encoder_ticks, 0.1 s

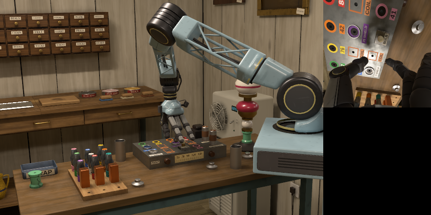R joints 1 60 -54 96 57 56 142, 624 -417 133, -2 0 -100, -78 63 1, 50, tips 0 -38 176, 30 123 158, 0 36 178, -30 125 157. Torso joints 562. Base. Camera 44 1346 669, 33 -92 -21, -94 -33 -3
2055,2733,1431,3144,2698,2688,3665,50,0,-38,176,30,123,158,0,36,178,-30,125,157,562,0,0,2048

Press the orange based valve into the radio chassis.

2030,2721,1454,3123,2661,2687,3550,52,0,-38,176,30,125,158,0,37,178,-30,125,157,562,0,0,2048
